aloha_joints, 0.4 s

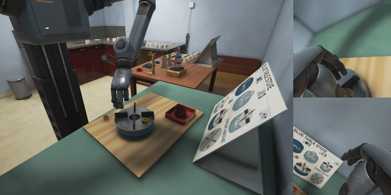R joints 111 35 -66 66 -103 90 -126, 598 70 558, 0 0 -100, 100 0 0, 96, tips 17 -13 122, 29 106 123, 6 107 125, -18 107 121. L joints 97 43 -131 114 -1 -19 106, 446 -27 128, 0 0 -100, -54 84 0, 28, tips 17 -24 124, 26 -69 125, 6 -69 124, -13 -40 67. Torso joints 779. Camera 823 -386 424, -50 73 -47, 83 56 -1
[1.690, 0.745, -2.287, 1.982, -0.019, -0.324, 1.857, 0.29, 0.017, -0.024, 0.124, 0.026, -0.069, 0.125, 0.006, -0.069, 0.124, -0.013, -0.040, 0.067, 1.935, 0.616, -1.160, 1.154, -1.790, 1.564, -2.198, 1.00, 0.017, -0.013, 0.122, 0.029, 0.106, 0.123, 0.006, 0.107, 0.125, -0.018, 0.107, 0.121, 0.779]

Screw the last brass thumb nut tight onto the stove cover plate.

[1.609, 0.587, -2.230, 2.252, 0.228, -1.075, 2.201, 0.30, 0.017, -0.024, 0.123, 0.026, -0.069, 0.125, 0.006, -0.069, 0.124, -0.013, -0.040, 0.067, 1.934, 0.617, -1.160, 1.155, -1.791, 1.563, -2.198, 1.00, 0.017, -0.013, 0.122, 0.029, 0.106, 0.124, 0.006, 0.107, 0.125, -0.018, 0.107, 0.121, 0.779]
